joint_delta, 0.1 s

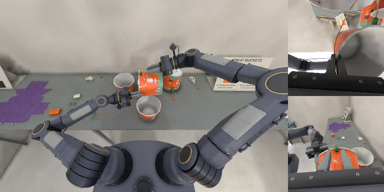R joints 29 34 45 91 31 58 84, 493 -28 397, 0 94 -34, 100 0 0, 26. L joints 65 86 83 126 -46 20 -55, 412 17 284, 25 -97 -3, 97 25 1, 4. Torso joints 573. Base. Head 0 54. Camera 46 1 777, 58 0 -81, 0 -100 0

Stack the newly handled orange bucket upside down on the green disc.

R489511500505503481496500 L500501500500500501499497
